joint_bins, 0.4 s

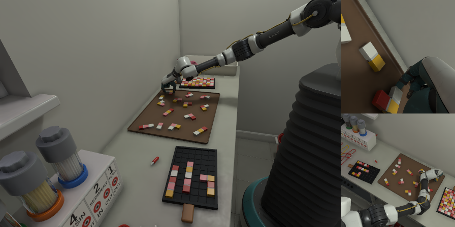R joints 0 59 57 27 -43 30, 306 -792 24, -21 -25 -95, 71 -70 2, 27, tips 15 17 124, 15 74 125, 7 44 71, -10 40 62, -21 40 56. Torso joints 364. Base. Camera 875 115 526, -45 -72 -53, -82 56 -7

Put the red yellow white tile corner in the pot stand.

101 146 161 134 115 158 32 128 128 128 128 128 128 128 128 126 128 128 126 128 128 126 128 128 128 128
